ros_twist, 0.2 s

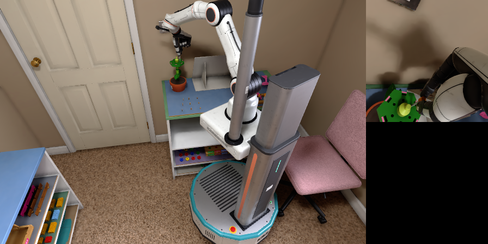R 753 -45 1059, 1 0 -100, 51 -86 1, 0, tips 21 51 177, 23 79 179, 9 64 91, -15 60 81, -31 59 74. Base. Camera -574 730 1766, 64 -37 -67, -53 -85 -4

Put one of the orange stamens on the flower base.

twist: {linear: {x: 0.001, y: -0.001, z: -0.021}, angular: {x: 0.00, y: 0.00, z: 0.00}}
gripper: {position: 0.000}
thumb: {thumb_x: -0.001, thumb_y: -0.020, thumb_z: 0.006}
index: {index_x: 0.000, index_y: 0.022, index_z: 0.005}
middle: {middle_x: 0.000, middle_y: 0.000, middle_z: 0.000}
ring: {ring_x: 0.000, ring_y: 0.000, ring_z: 0.000}
little: {little_x: 0.000, little_y: 0.000, little_z: 0.000}
cmd_vel: {linear: {x: 0.000, y: 0.000}, angular: {z: 0.00}}
